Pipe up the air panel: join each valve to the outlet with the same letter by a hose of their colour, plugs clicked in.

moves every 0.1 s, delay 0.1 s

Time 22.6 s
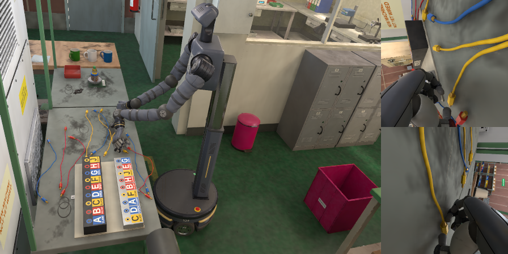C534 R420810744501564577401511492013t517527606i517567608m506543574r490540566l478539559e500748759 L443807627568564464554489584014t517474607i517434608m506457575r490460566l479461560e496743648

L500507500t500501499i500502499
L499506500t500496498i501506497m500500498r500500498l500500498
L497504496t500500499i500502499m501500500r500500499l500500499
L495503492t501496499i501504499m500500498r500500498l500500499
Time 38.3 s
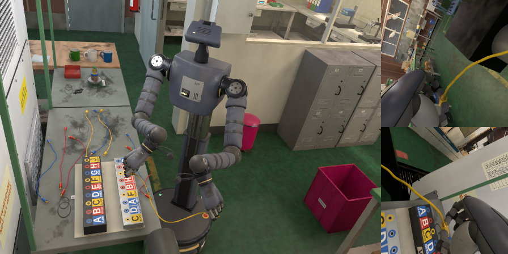C534 R466748512467594508448489415002t518534606i518558608m506545562r490544556l478542551e465732599 L558748466542591497482511598002t517464605i518440608m507455562r490457556l478458550e582733549

R500523500e500522501 L500523500t499491496e500522501
R500521501e500521500 L500521501e500521500
R500519501e500520500 L500519501e500520500
R500519500e500520500 L500519501e500519500
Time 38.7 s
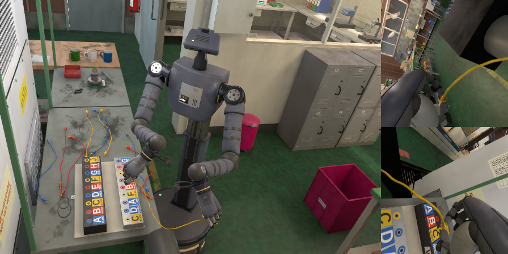C534 R466759512467594508448489415002t518534606i518558608m506545562r490544556l478542551e465742599 L558759466542591498482511598002t516464605i518440608m507455562r490457556l478458550e582742549

R500519500e500519500 L500519500e500519500
R500518500e500519499 L500518500e500519499
R500519500e500520500 L500519500e500520499
R500518500e500520499 L500518500e500520499
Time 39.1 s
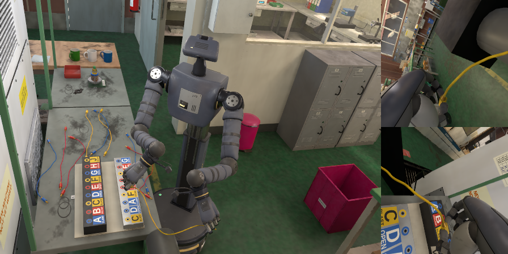C534 R466768512467594508448489415002t518534606i518558608m506545562r490544556l478542551e465751599 L558767466542591498482511598002t516464605i518440608m507455562r490457556l478458550e582751549

R500513500e499518498 L500513500e499518498
R500506500 L500506500
hold
L500499501
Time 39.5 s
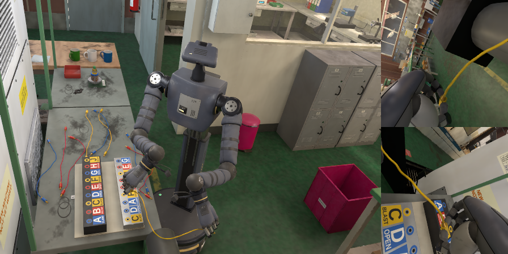C534 R466772512467594508448489415002t518534606i518558608m506545562r490544556l478542551e465758598 L558772465542591497482511598002t516464605i518440608m507455562r490457556l478458550e582758549

hold
hold
Lt502491496
hold
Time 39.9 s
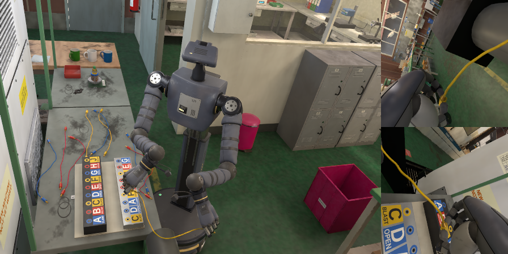C534 R466772512467594508448489415002t518534606i518558608m506545562r490544556l478542551e465758598 L558772466542591497482511598002t516464605i518440608m507455562r490457556l478458550e582758549

hold
R498499502498500497500 L486502503500502503500
R495499504496501494500e489503506 L470504506500505506500
R492500505494502492500e483503509 L458505509500507509500
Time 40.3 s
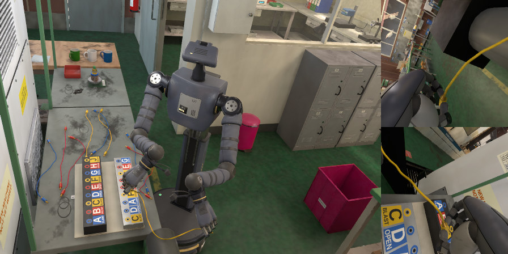C534 R466772512470595506448489415002t518534606i518558608m506545562r490544556l478542551e465758599 L554773466539592497483511598002t516464605i518440608m507455562r490457556l478458550e581758549

R491500505493502491500e486506511 L452505510500508510500
R492500505493501490500 L451506510500509511500
R493499505493501490500 L452507510500510512500e490500502
R493499505493502491500e488506514 L452508511501510513500e498496497
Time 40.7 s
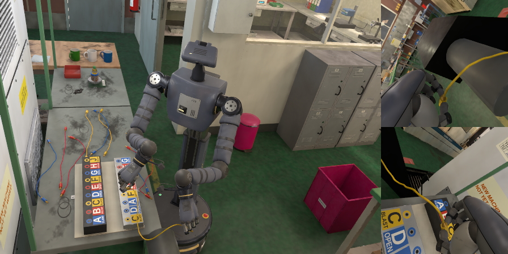C534 R462772514484599498444489418002t518534606i518558608m506545562r490544556l478542551e459761603 L532776469524597492495509599002t516464605i518440608m507455562r490457556l478458550e572760551

R492499505493502491500e482503514 L453508512502510513500t502490494i503511493e498495496
R492500505492501491500e480503515 L452508512502510513500t502487493i503514492e497496496
R491500505492501491500e480502516 L452508513502510514500t502485491i503516490e498496496
R492500505492501491500e480501516 L455508514503511515500t502483490i501517488e498497498
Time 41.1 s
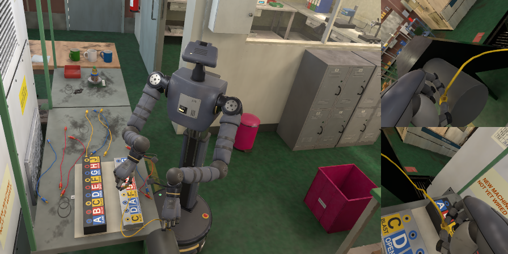C534 R460772515498599487441488420002t518534606i518558608m506545562r490544556l478542551e452763609 L510779473503600491508508599002t517464605i521440608m507455562r490457556l478458550e571758550

R493500505492502490500e482501517 L458508514504512515500t503481488i502519486e498498498
R493500505492502490500e488504517 L461510515505511514500t505479486i504521484e499498499
R492500505492501491500 L464509514505511514500e497501502
R492500505492501492500 L468509514506511514500
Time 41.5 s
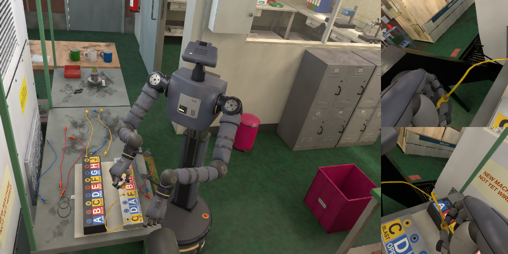C534 R456772517514596474437489423002t518534606i518558608m506545562r490544556l478542551e444765618 L488784479479598499525506597002t516464605i519440608m507455562r490457556l478458550e569757549

R493500505492501492500 L471509515506511514500
R493499505492501491500 L475509516506511514500
R492499505492502491500 L479509515507511513500
R492500505491502492500 L481509516508511513500
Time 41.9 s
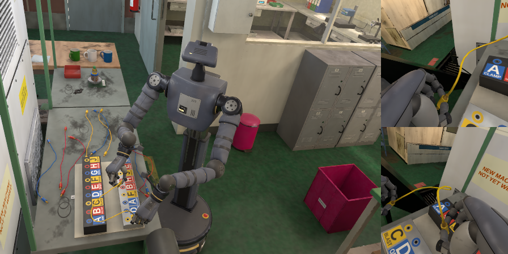C534 R454772518524590465434489425002t518534606i518558608m506545562r490544556l478542551e443768624 L477787485462592511538505592002t516464606i519440608m507455562r490457556l478458550e567759552

R493501505491501492500 L484509516508510513500t504480487i504519487
R493501505492501492500 L488510516508510512500t504478485i504521485
R492500505492502492500 L490509516509510511500t504482488i504518488
R494499504493501493500 L493507513508508509500t503486492i503514491m500500498r499499499l500499499
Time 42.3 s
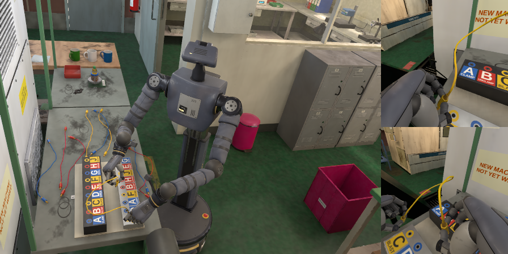C534 R450771520535581453431488428002t518534606i518558608m506545562r490544556l478542551e443771632 L469791493449581528552503585002t516464606i519440608m507455562r490457556l478458550e566761554

R496500502494501496500 L496505509505506507500t503490495i502510494
R498500501497501498500 L498502505m500500499
L500501502501501501500t501490494m500500501l501500501
hold
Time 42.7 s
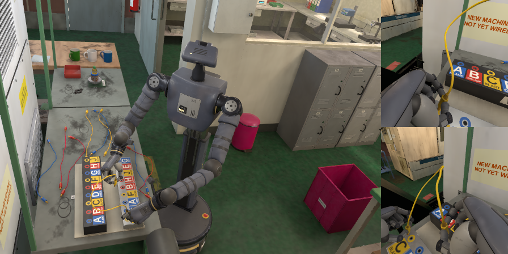C534 R449771520539576448429488430002t518534606i518558608m506545562r490544556l478542551e443773636 L467792496444574537558503582002t518464606i519441608m507455561r490456555l478457550e564761555

hold
Lm500500501r500501501
L500499500
hold
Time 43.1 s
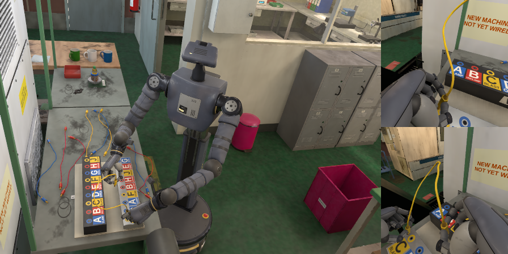C534 R449771520539576448429488430002t518534606i518558608m506545562r490544556l478542551e443773636 L467792496444574538558502582002t517464606i519441608m506455562r490457556l478457550e564761555

L500502501501500500500
L499505502503500500500
L498506503504500500500
L498505504504500501500
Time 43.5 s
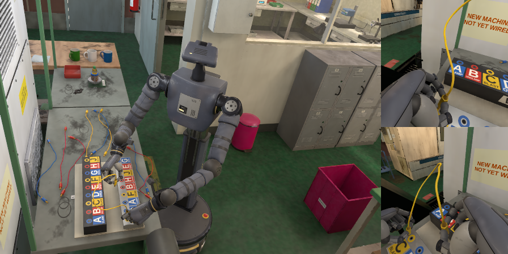C534 R449771520539576448429488430002t518534606i518558608m506545562r490544556l478542551e443773636 L467794497444573540558500582002t517464606i519441608m506454563r490457556l478457551e564761555

L498506503503500501500
L499508501
L500506500
L501505500
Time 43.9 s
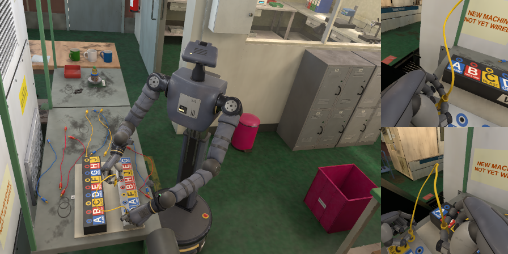C534 R449771520539576448429488430002t518534606i518558608m506545562r490544556l478542551e443773636 L466797498443571542558498582002t517464606i519441608m506454563r490457556l478457551e562761555

L502504499
L504503497t502490494l500501500
L505506497t502487493i501512493
L504509498501500499500t502485491i501514491
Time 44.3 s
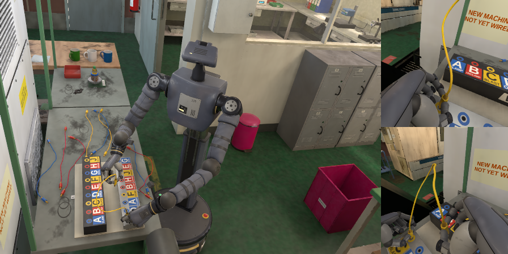C534 R449771521539576448429488430002t518534606i518558608m506545562r490544556l478542551e443773636 L467798497443571542558498582002t518464606i519440607m506454563r490457556l478458551e562761555

L502509499t502482489i503516489
Lt502480488i501518488
Lt503478486i499520487
Lt504478485i503520486
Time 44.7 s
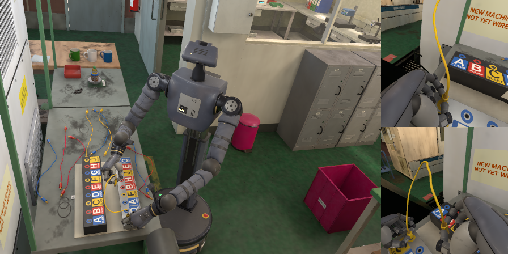C534 R449771521539576448429488430002t518534606i518558608m506545562r490544556l478542551e443773636 L467799497444571543558497582002t517464606i519441607m506454563r490457556l478458551e562761555

L501502501
Lt504478484
hold
hold
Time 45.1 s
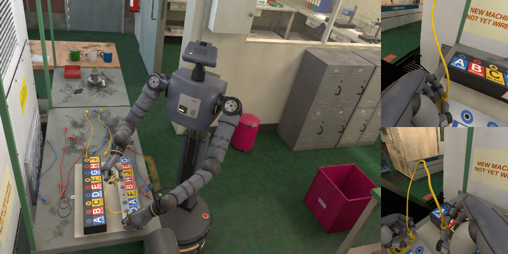C534 R449771520539576448429488430002t518534606i518558608m506545562r490544556l478542551e443773636 L467800497444571543558497582002t518464606i519440607m506454563r490457556l478458551e562761555

hold
hold
L501506501
L502510501501500499500
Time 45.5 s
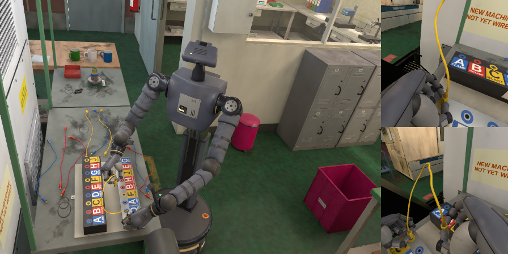C534 R449771521539576448429488430002t518534606i518558608m506545562r490544556l478542551e443773636 L467800497443571542558497582002t518464606i519440607m506454563r490457556l478458551e562761555

L502515502501500498500
L502518502501500498500
L502515502501501498500
hold
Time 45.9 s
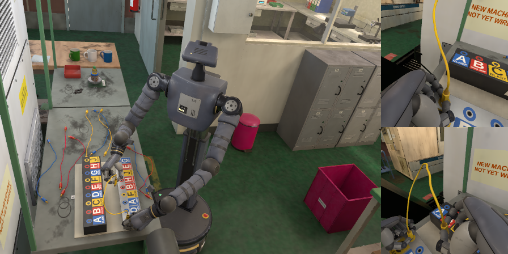C534 R449771521539576448429488430002t518534606i518558608m506545562r490544556l478542551e443773636 L468803497444571543558496581001t521464605i519441607m506454563r490457556l478458551e561760555

L502510502501500498500
hold
hold
L500505502500500500500t499483490i503516491
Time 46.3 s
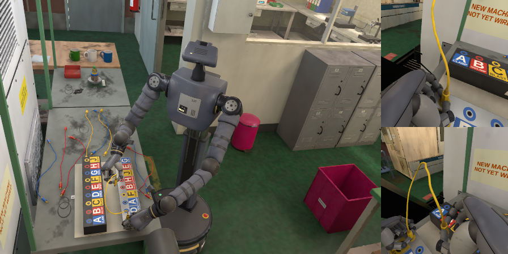C534 R449771521539576448429488430002t518534606i518558608m506545562r490544556l478542551e443773636 L468803497444571543558496582001t521464605i518441607m506454563r490457556l478458551e561760555

L498501502499500501500t499494497i501506498
L498500502t500501500i500499500
L498499502t501502500i500498500
L499497502496501495500t501503501i500497500
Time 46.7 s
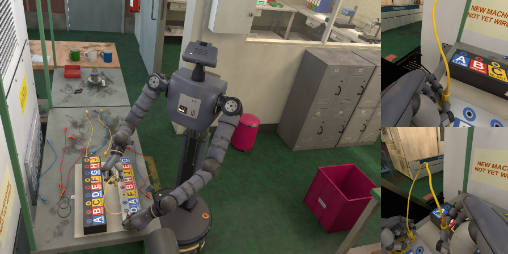C534 R449771520539576448429488430002t518534606i518558608m506545562r490544556l478542551e443773636 L467802497443571542557498582003t521465605i518440607m506454563r490457556l478458551e562761556

L499493501491501490500t500502500
L500491499490500488500
L500491499490500488500t499501500m500501502r500501502l500501501
L500491499489500488500t498502500m500502506r500503503l501501504
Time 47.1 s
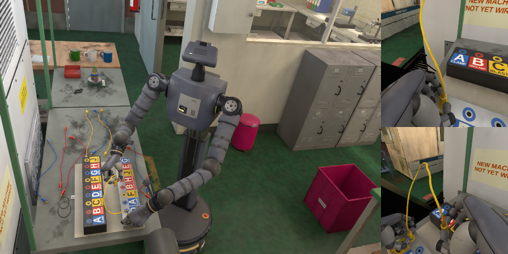C534 R449771521539576448429488430002t518534606i518558608m506545562r490544556l478542551e443773636 L468800497455583534558498582006t521467605i518438607m506455563r490457556l478458551e562761555

L500492499489500488500t497502501m500502507r500502506l501501503
L500493500490500488500i499500501m500501507r500501504l501501505
L499492500490501488500m500500505r500500503e495491493
L499492500490501487500m500500504r500500502l500500503
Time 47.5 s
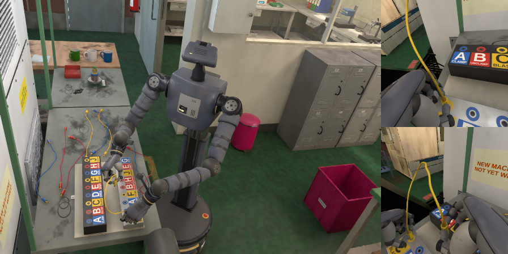C534 R449771520539576448429488430002t518534606i518558608m506545562r490544556l478542551e443773636 L468797496472594520558499582007t518469606i518437608m506457571r490460562l478460556e561758553

L500493499490500488500r500500502l500500502
L499495500494500493500r500500502
Lr500500502l501500501
Lr500500502l501500501
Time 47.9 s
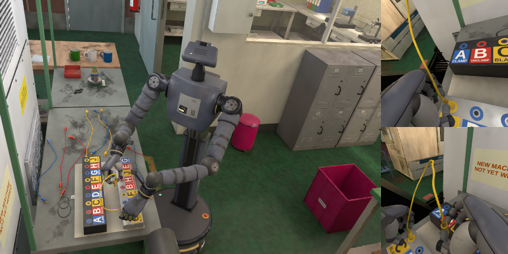C534 R449771521539576448429488430002t518534606i518558608m506545562r490544556l478542551e443773636 L468795495486599510558500582007t518469606i518437608m507457574r490460564l478460558e559755551

hold
Ll500501501
Lt499497500i500504500
Lt500495500i501506500
Lt500496500
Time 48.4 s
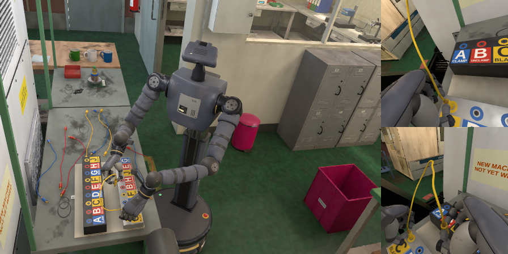C534 R449771520539576448429488430002t518534606i518558608m506545562r490544556l478542551e443773636 L468795495486598510558500582004t518467606i518439608m507457574r490460566l478461560e559755551

Lt500497500i501506499
Li501506499
Li500503500
Lt500498498i500504498
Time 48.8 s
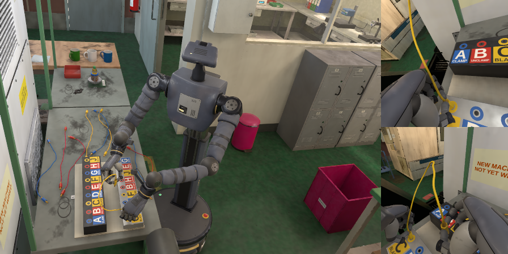C534 R449771520539576448429488430002t518534606i518558608m506545562r490544556l478542551e443773636 L468795495486598510558500582000t518464607i519445608m507457574r490460566l478461560e559755551

Lt502487492i503513491m500500498r500500498l501499498
Lt503479486i505520484m500500497r500500497
Lt504476484i506523482m500500497r500500497l501500497
Lm500500497r500500497l501500497
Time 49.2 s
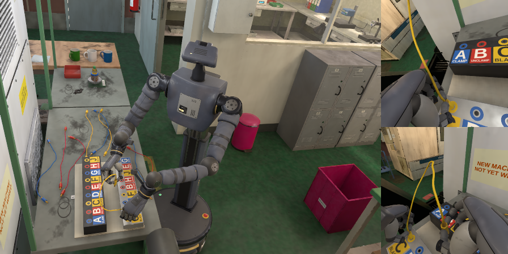C534 R449771520539576448429488430002t518534606i518558608m506545562r490544556l478542551e443773636 L468795495486598510558500582000t518464606i519445608m507457572r490460564l479460558e559755551

Lt504476483m500500497r500500497
Lt504475482i506524480m500500497r500500497l500500498
L501502500m500500497r500500497l500500498
L501504500
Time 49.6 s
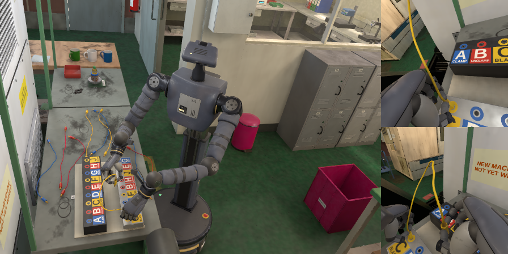C534 R449771521539576448429488430002t518534606i518558608m506545562r490544556l478542551e443773636 L468795495486598510558500582000t518464607i519446609m507457568r490460560l479461555e559755551

L501508500m500500497r500499497l500499498
L502513500501500499500
L503518500502500498500
L504522499502499497500m500499498r500499499l500499499
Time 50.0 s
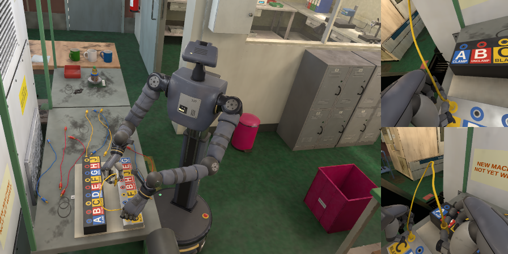C534 R449771521539576448429488430002t518534606i518558608m506545562r490544556l478542551e443773636 L468795495485598510558501581000t518464607i519446609m507457565r490459557l478460553e559755551

L504519499
hold
Li506524482m500499499r499499499l500499499
hold
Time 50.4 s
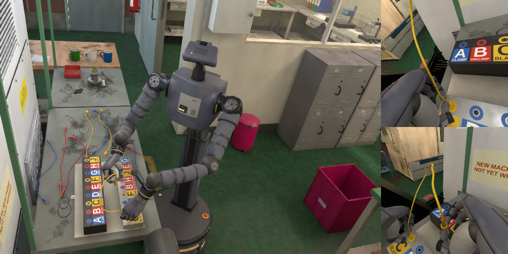C534 R449771521539576448429488430002t518534606i518558608m506545562r490544556l478542551e443773636 L468796495486598510558500582000t518465606i519446608m507456563r490459557l478459552e558755551

hold
R482497491499500500500 L502509500501500499500r500499500
R465493484498500501500 L501502500500500500500t501482492i503515490m500501502r500500501l501501501
R455494481498499500500 L500500500499500500500t498502502i499494501m500501506r500501503l501501503
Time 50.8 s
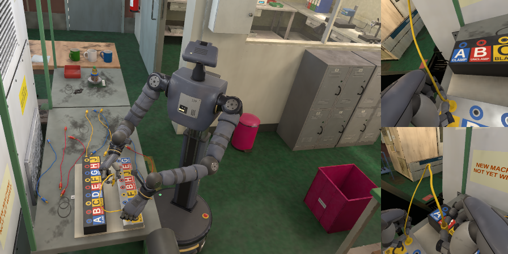C534 R444770519539575447429487430002t518534606i518558608m506545562r490544556l478542551e442772635 L468796495486598511558500581000t518465607i519446609m507455562r490458556l478458551e558755551

R453502482 Lt496519505i497475503m500502508r500502508l501503506
R458518485501500497500t501512494i502488493 L501499499t496522504i496471503m500501508r500501505l501502506
R467534487503501494500t502515492i503486491 L502495498t498519502i497480502m499500506
R477539491504501494500t502517490i504484489 L508483495r500500502l500500502
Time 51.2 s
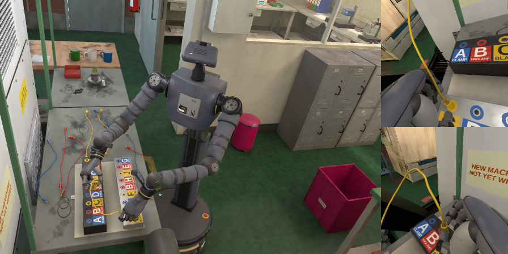C534 R426774510542575448430490430002t518534606i518558608m506545562r490544556l478542551e435765630 L469796495486599510558500582029t515483611i516421612m507457572r490459563l479461557e559756551

R486535494504500495500t502519488i504482487 L515470493i500499500l500500502
R494520498503500497500t503522486i505480485 L523460493r500500502
R499506500t503524484i505478483 L530458494r500500502
Rt503522486i505479485 L537461498
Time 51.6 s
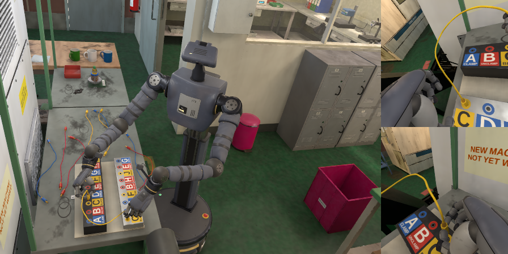C534 R421786508546574452429498429002t518535606i518558608m506545562r490544556l478542551e435763626 L477782493486599509558501582036t515488611i515418612m506457574r490459565l478461559e564754548

Rt502518489i504483488m500500499r500500499 L542466502e536497490
R500500500t502514492i503487491r500501498l500501499 L546470504500500500500
Rt501511494i502489493r500500499 L548472504
L549474505500500501500
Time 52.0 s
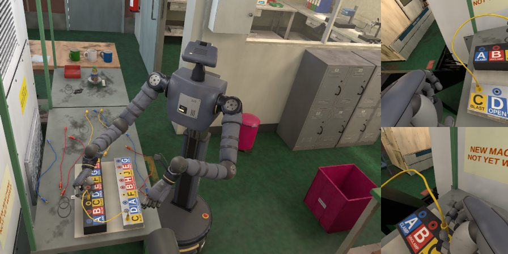C534 R421786508546575452429498430002t518535606i518558608m506545561r490544555l478542550e435763626 L495767494485599509558502582036t515488611i515418612m506457574r490460566l479461560e579753545

Rm500500501l500500501 L549475506499500501500
L548474506499500501500
L548474506498500501500
L549475505498501501500
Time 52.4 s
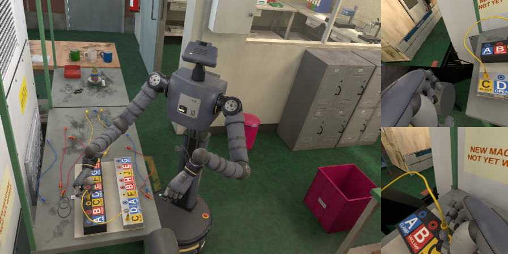C534 R421786508546574452429498430002t518534606i518558608m506545562r490544555l477543550e435763626 L516755498483598506557505582036t515488611i515418612m506457574r490460566l479461560e597752545

L550477505498501502500
L552481506498500502500
L553485506498500502500
L554490506498500502500
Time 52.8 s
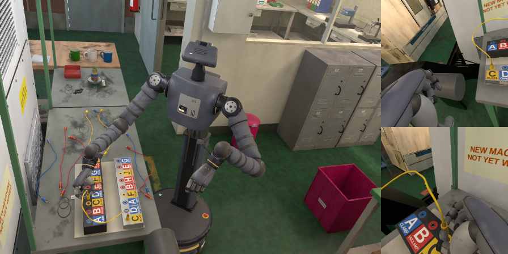C534 R421786508546574452429498430002t518534606i518558608m506545562r490544555l477543550e435763626 L541745501480598501557510581036t515488611i515418612m506457574r490460566l479461560e621748553

L555496506498500502500
L554502506498500502500e546495538
L553507506498500501500e536502541
L551515506e525511543
